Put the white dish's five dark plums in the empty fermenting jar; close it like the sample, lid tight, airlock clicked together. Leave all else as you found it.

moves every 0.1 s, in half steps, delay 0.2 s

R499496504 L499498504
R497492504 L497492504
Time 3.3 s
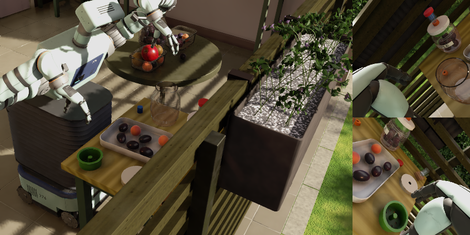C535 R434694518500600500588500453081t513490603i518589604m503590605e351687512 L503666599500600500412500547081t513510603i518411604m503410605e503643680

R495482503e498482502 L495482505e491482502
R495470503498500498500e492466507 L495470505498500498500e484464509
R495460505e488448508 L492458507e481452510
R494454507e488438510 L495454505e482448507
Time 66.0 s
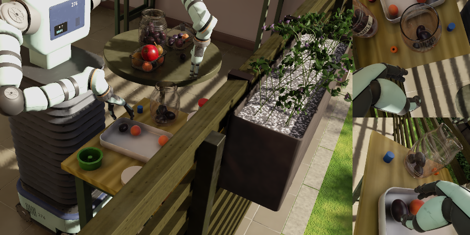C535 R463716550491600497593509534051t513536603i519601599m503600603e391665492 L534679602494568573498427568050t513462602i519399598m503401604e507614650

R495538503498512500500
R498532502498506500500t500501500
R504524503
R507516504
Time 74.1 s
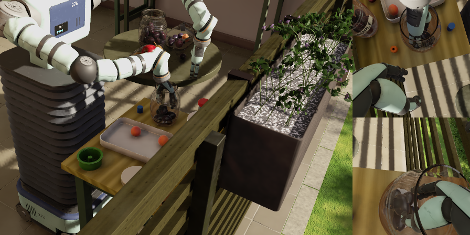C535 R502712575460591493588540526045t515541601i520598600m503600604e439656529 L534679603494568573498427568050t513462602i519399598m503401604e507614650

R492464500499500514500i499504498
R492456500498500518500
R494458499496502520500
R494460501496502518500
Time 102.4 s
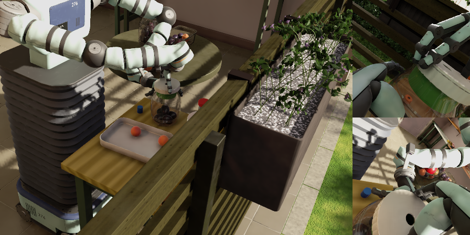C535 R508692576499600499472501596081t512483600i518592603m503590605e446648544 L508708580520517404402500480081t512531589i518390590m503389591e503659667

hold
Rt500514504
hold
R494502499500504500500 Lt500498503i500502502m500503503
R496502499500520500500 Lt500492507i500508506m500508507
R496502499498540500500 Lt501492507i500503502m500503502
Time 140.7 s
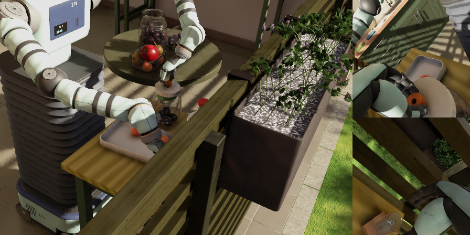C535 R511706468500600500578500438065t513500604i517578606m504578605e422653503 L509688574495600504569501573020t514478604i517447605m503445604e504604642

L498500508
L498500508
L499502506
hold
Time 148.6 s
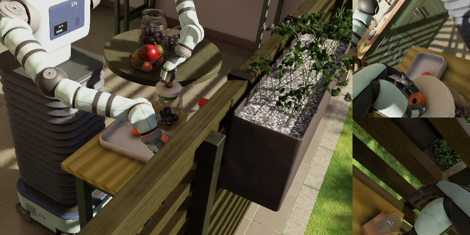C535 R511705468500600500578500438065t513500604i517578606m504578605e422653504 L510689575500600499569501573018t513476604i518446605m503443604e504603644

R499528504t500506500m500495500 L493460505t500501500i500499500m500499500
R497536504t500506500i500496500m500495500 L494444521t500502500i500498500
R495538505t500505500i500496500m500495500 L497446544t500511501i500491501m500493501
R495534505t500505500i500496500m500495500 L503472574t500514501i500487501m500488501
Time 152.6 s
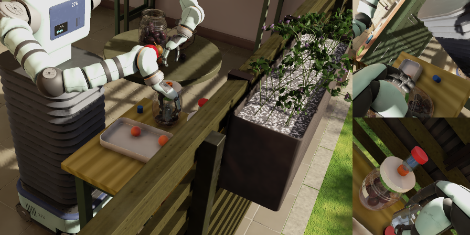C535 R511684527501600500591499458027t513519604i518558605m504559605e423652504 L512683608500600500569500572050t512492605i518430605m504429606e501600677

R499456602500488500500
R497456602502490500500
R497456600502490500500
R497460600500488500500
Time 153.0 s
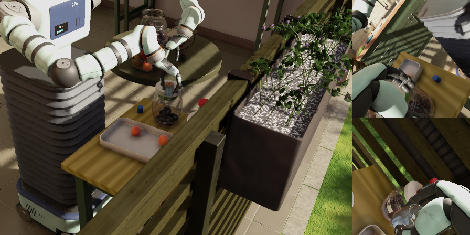C535 R511675550500600500594500465027t513519604i518558605m504559605e432647512 L512683608500600500569500573050t512492605i518430605m504429606e501600677

R497464602500488500500
R498484585502488498500
R497514554502490498500
R497524526500494500500
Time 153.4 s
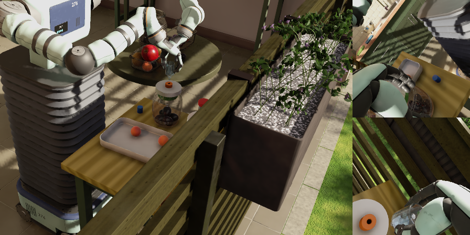C535 R511669571500600500597500474027t513519604i518558605m504559605e440642522 L512683608500600500569501572050t512492605i518430605m504429606e501600677

R496512507
hold
hold
hold
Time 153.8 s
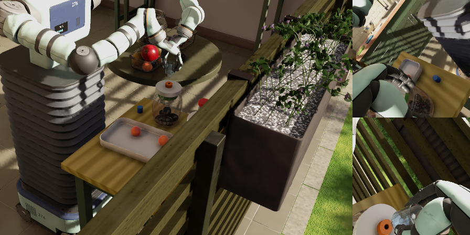C535 R511672575500600500597500476027t513519604i518558605m504559605e440645524 L512683608500600500569500572050t512492605i518430605m504429606e501600677

hold
hold
R499498496
hold
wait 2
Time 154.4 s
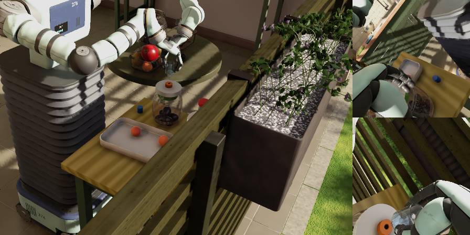C535 R511673574500600500597500476027t513519604i518558605m504559605e440645524 L512683608500600500569500573050t512492605i518430605m504429606e501600677

R496506501502500500500
R496516501
R496518501
R496514501
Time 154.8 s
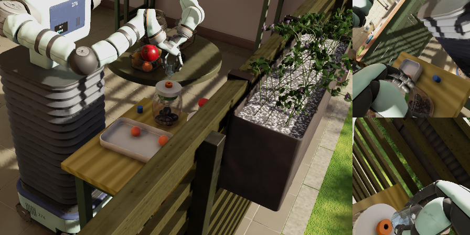C535 R511674574500600500597501476027t513519604i518558605m504559605e440646524 L512683608500600500569500573050t512492605i518430605m504429606e501600677

R496510499
R496508499
hold
hold
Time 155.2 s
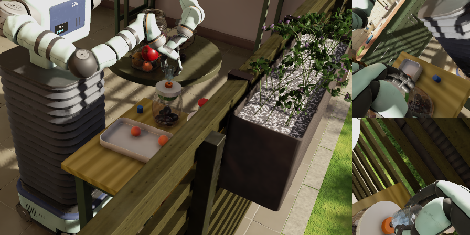C535 R511678574499600500597501476027t513519604i518558605m504559605e439648524 L512683608500600500569500573050t512492605i518430605m504429606e501600677

hold
R498504500
R498512500
R496508499
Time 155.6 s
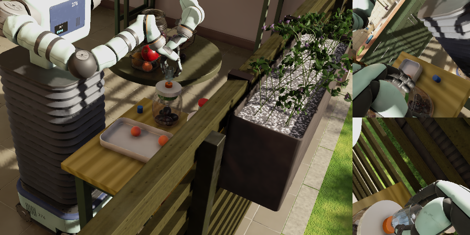C535 R511679575500600500597501476027t513519604i518558605m504559605e439648524 L512683608500600500569500573050t512492605i518430605m504429606e501600677

hold
R496498499
hold
Rt502514497i499491498m500495499
Rt500505499i500497499m500498499
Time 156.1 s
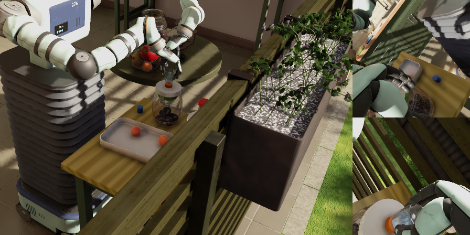C535 R511680575500600501597501476027t513519604i518558605m504559605e439649524 L512683608500600500569500573050t512492605i518430605m504429606e501600677

R498498500t500499500i500501500m500501500
Rt500499500i500501500m500501500
Rt500498500i500502500m500502500
R496494499t500498500i500502500m500503500
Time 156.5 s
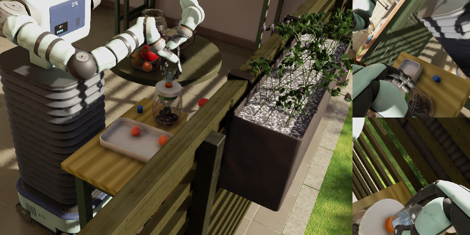C535 R511680575499600501597501476031t513517604i517559605m503560605e439649524 L512683608500600500569500573050t512492605i518430605m504429606e501600677

R496488499t500496500i500505500m500505500
R496476499t500497500
R496466499
R496466499
R496472499i500501500
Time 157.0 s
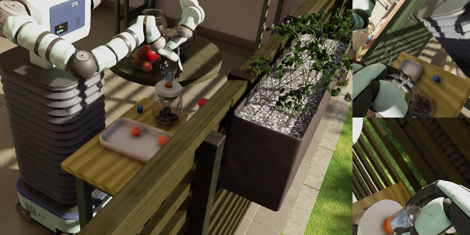C535 R511677575500600501597501476038t513513604i518564605m503565605e440647524 L512683608500600500569500573050t512492605i518430605m504429606e501600677

R496484499498500500500
hold
hold
Rt500503500i500497500m500497500
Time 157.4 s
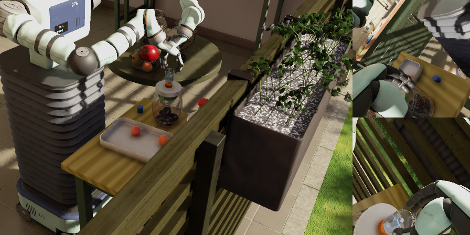C535 R511673575500600500597500476040t513513604i518565605m503565605e440645524 L512683608500600500569500573050t512492605i518430605m504429606e501600677

Rt500505500i500495500m500495500
Ri500495500m500495500
Rt500504500i500495500m500495500
Rt500504500i500495500m500495500
hold
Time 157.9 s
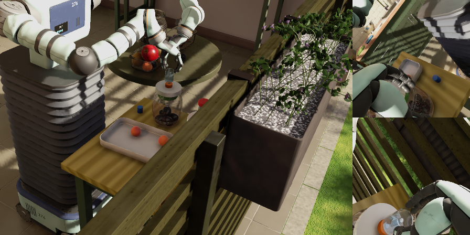C535 R511673575500600500597500476031t513517604i518560605m503561605e440645524 L512683608500600500569500573050t512492605i518430605m504429606e501600677

Rt500508499i500495499m500498499
Rt500507499i500497499m500499499
Rt500508499i500495499m500497499
R496504497
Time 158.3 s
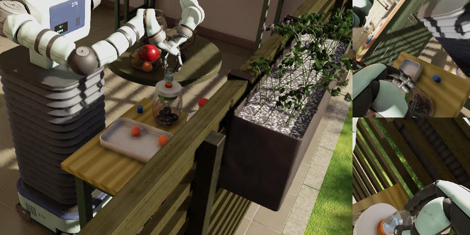C535 R511673575500600500597500476025t513519604i518557605m503558605e440645524 L512683608500600500569500573050t512492605i518430605m504429606e501600677

R496510497
R496516499t500506499i500495499m500497500
R496522499
R498524498t501507499
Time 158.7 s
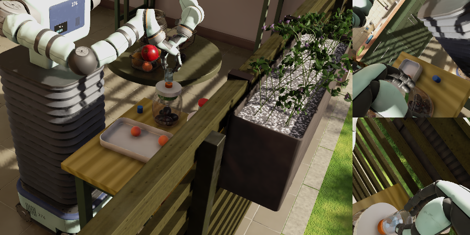C535 R510673575500600500597500476023t513520604i518556605m503557605e440645524 L511683608500600500569500573050t512492605i518430605m504429606e502600677

R498530498t501508499i499495499m500497499
Rt501509498
Rt501510498i500494498
Rt502511498i500493498m501496499
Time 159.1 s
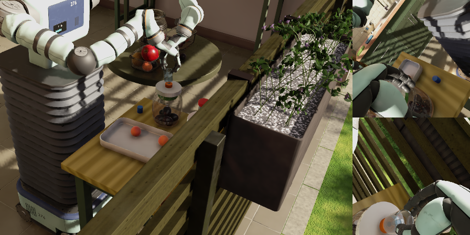C535 R510674575500600500597500476023t512521604i517555605m503556605e440646524 L511683608500600500569500573050t512492605i518430605m504429606e502600677

Rt502512498i500492498
R501524496
R501506496t501507500i499498500m500501500
R501482496t501496501i500508501m500509501
R496456501500498498500t500489501i500515501m500514501
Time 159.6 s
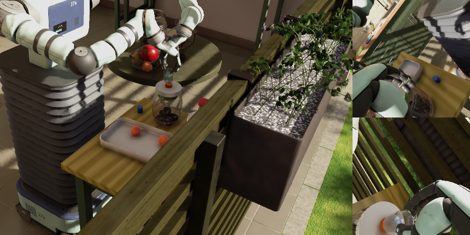C535 R510674575499600500597501476022t512520603i518555605m504556605e440645524 L511683608500600500569500573050t512492605i518430605m504429606e502600677

R482440508t500487500i500514500m500512500
R448454522500498498500
R421478537500496498500
R412506539
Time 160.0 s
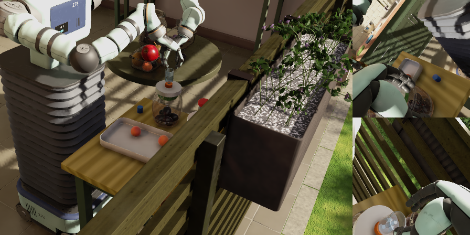C535 R508665576500600500597500477046t512511604i518569606m504569605e441640523 L512683608499600500569501572050t512492605i518430605m504429606e501600677

R418532538500498502500
R434560531500496502500
R450582522500496502500e487560501
R464592515500496502500
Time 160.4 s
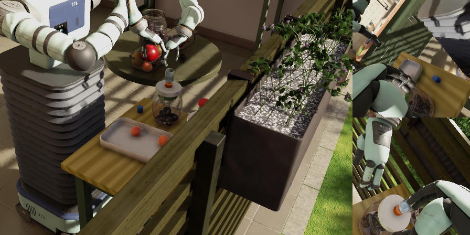C535 R491669584501600500598499480050t512508604i518571605m504570605e439642520 L512683608500600500569500573050t512492605i518430605m504429606e501600677

R473596511502496500500
R480598506502496500500
R487598505
R491596504500498500500
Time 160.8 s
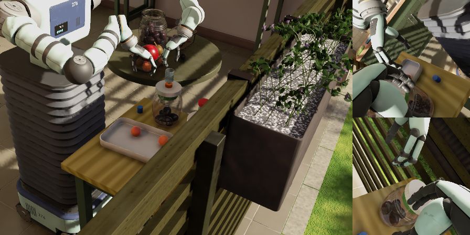C535 R484690587500600500598500483050t512508604i518571605m504570605e434657521 L512683608500600500569500573050t512492605i518430605m504429606e501600677

R493590503500496500500
R494574499
R496554499
R496528499
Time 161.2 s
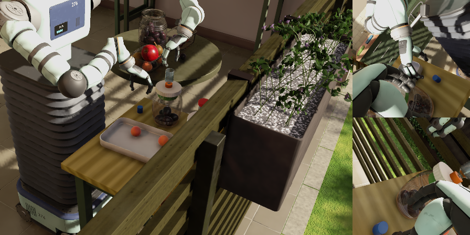C535 R483711588499600500599501485050t512508604i518571605m504570605e429668522 L512683608500600500569500573050t512492605i518430605m504429606e501600677

hold
hold
R498498500
R498500500t500504500i500497500m500497500
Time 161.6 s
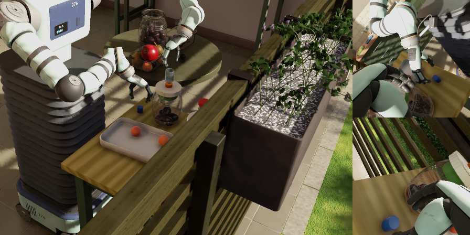C535 R482717588500600500599500485050t512508604i518571605m504570605e428670523 L512683608500600500569500573050t512492605i518430605m504429606e501600677

R498512498t500506500i500495500m500495500
R498526498m500495500
R498534500t500505500i500495500m500495500
R498534500t500504500i500495500m500495500e497508505
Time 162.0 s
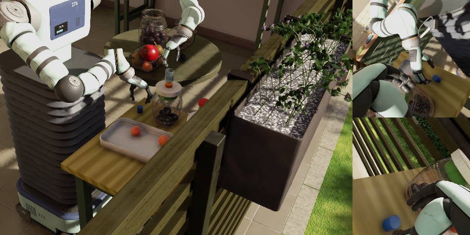C535 R483720588500600500599500485042t513512604i518567605m504566605e427672523 L512683608500600500569500573050t512492605i518430605m504429606e502600677

R498528500t500504500i500495500m500495500
R498520500i500494500m500495500
Rt500503500i500495500m500495500
R496500499t500503500i500494500m500495500
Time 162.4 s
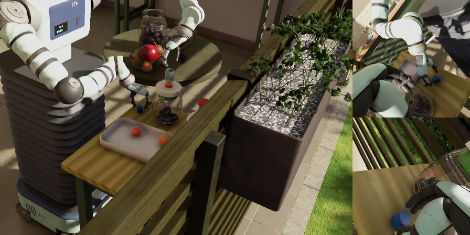C535 R483727588500600500599500485031t513517604i518561605m504560605e426674524 L512683608500600500569500573050t512492605i518430605m504429606e502600677

Rt500503500i500494500m500495500
Rt500504500i500494500m500495500
Ri500494500m500495500
Rt500504500i500494500m500495500
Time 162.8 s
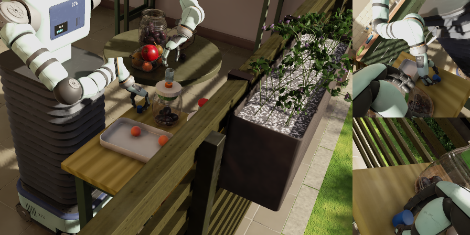C535 R483728588500600500599500485021t513520604i518553606m504554605e426674524 L512683608500600500569500573050t512492605i518430605m504429606e502600677

Rt500499500i500499499m500495500
Rt500503500i500497499m500500499
R498494500t501509498i500495498m500500499
R498478500t501512497i500494498m500500499
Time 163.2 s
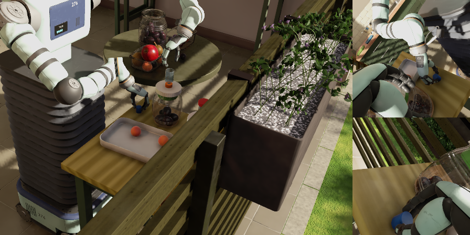C535 R483728588500600500599500485019t513519605i518551605m504550606e426674524 L512683608500600500569500573050t512492605i518430605m504429606e502600677

R498456500t501510498m500498499
R500432500500498500500t501509498i499493498m500496499e515472489
R500414498500496500500i499492498e519460486
R505404495t501510498e521454486
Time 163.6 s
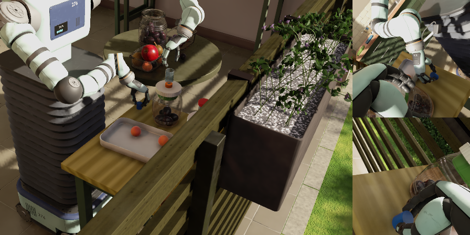C535 R483719588500600500599500486017t513522604i518551605m503552605e428670523 L512683608500600500569500573050t512492605i518430605m504429606e502600677

R508396493500498500500t501511497i499491497e525448489
R509394494500496500500i499492497
R514396493
R516396491500496500500
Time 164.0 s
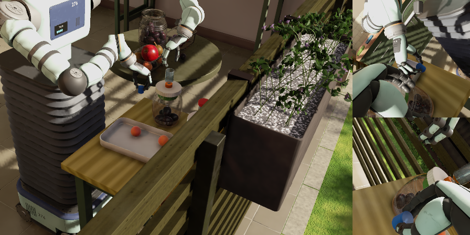C535 R485697586500600500599500488016t513522604i518550606m503551605e433659520 L512683608500600500569500573050t512492605i518430605m504429606e502600677

R519396490
R521398486500498500500
R526398485498496500500
R528398485
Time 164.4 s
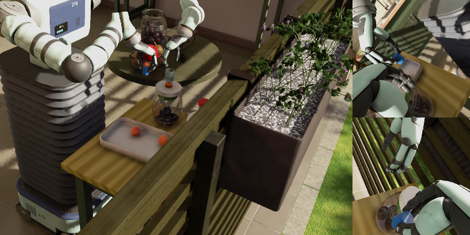C535 R490675584500600500600500490016t513522604i518550605m503551605e437645518 L512683608500600500569500573050t512492605i518430605m504429606e502600677

R528400483500498500500
R530402482500496500500
R535404481500496498500e508456512
R543410478500496498500e509466516
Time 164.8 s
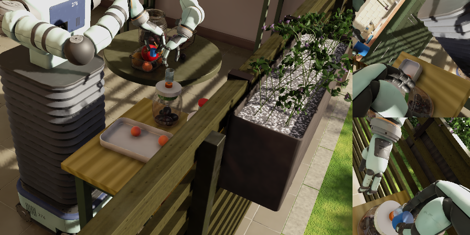C535 R497653581499600500600501493016t513522604i518550605m503551605e439630519 L512683608500600500569500573050t512492605i518430605m504429606e501600677

R548428473500494500500
R544490476500492500500
R533554480500492498500
R519588488500494498500
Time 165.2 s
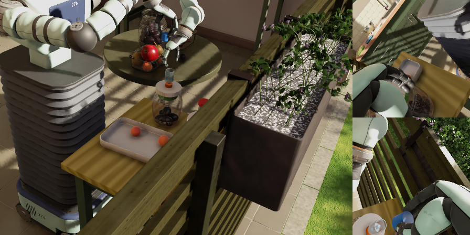C535 R507641576499600500600501498016t513522604i518550605m503551605e441625522 L512683608500600500569500573050t512492605i518430605m504429606e501600677

R508594493500496498500
R498578498500496498500
R496556499
R496528501
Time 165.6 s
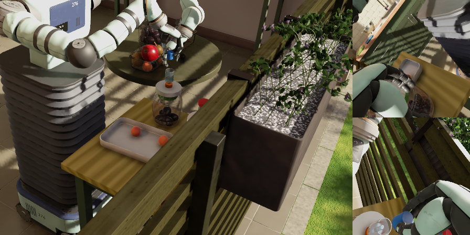C535 R511660574500600500600500502016t513522604i518550605m503551605e440639521 L512683608500600500569500573050t512492605i518430605m504429606e501600677

R496506501
hold
hold
R500508498499500496500
R502520498497500493500
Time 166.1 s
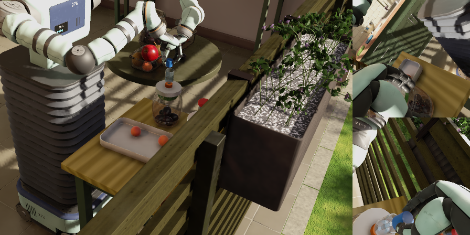C535 R510664574500600500600500502016t513522604i518550605m503551605e439642521 L512683608500600500569501573050t512492605i518430605m504429606e501600677

R500522500497500495500
R498520500
R498522500500500498500
R498520500
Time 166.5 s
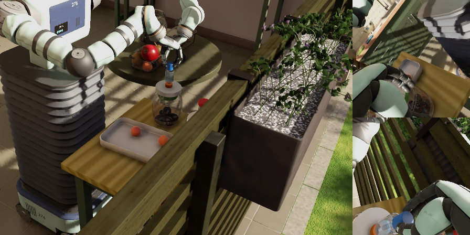C535 R511669574503600499600497502016t513522604i518550605m503551605e438646521 L512683608500600500569500573050t512492605i518430605m504429606e501600677

R496512499
hold
hold
Rt500511498m500496498
